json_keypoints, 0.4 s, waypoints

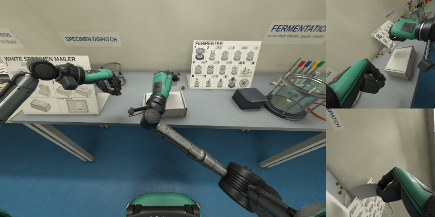R 552 -25 1026, 77 -49 -41, 54 15 83, 0, tips 15 40 123, 21 51 125, 5 52 125, -12 47 121, -28 49 109. L 507 196 999, 15 -24 -96, -73 63 -28, 0, tips 13 -41 123, 22 -49 125, 4 -53 125, -12 -51 122, -27 -53 109. Base. Head 0 40. Camera 139 0 1295, 68 0 -73, 0 -100 0
{"right": {"points": [459.9, 33.5, 1075.4, 547.0, -26.3, 1017.7, 557.8, -23.2, 1034.3], "thumb": [15.4, 40.3, 123.3], "index": [21.2, 51.0, 125.1], "middle": [4.5, 51.8, 124.8], "ring": [-12.1, 47.5, 120.6], "little": [-27.8, 48.7, 109.1]}, "left": {"points": [488.3, 224.4, 1113.7, 499.6, 201.8, 996.0, 514.2, 189.3, 1001.5], "thumb": [13.4, -40.7, 123.4], "index": [21.7, -49.1, 125.2], "middle": [4.0, -52.5, 125.1], "ring": [-12.4, -51.0, 121.7], "little": [-27.3, -52.6, 109.5]}, "base": [0.0, 0.0, 0.000], "head": [0.000, 0.698]}

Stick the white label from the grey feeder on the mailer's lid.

{"right": {"points": [448.3, 34.7, 1016.3, 542.8, -16.3, 961.7, 552.5, -12.9, 979.0], "thumb": [16.9, 49.8, 119.4], "index": [20.3, 43.5, 122.1], "middle": [4.7, 47.9, 122.8], "ring": [-12.1, 47.3, 120.5]}, "left": {"points": [565.3, 112.4, 1101.0, 572.2, 99.4, 981.5, 582.7, 82.9, 985.6], "thumb": [14.4, -43.7, 122.4], "index": [21.5, -50.2, 125.2], "ring": [-12.4, -51.3, 121.6], "little": [-27.4, -53.1, 109.5]}}
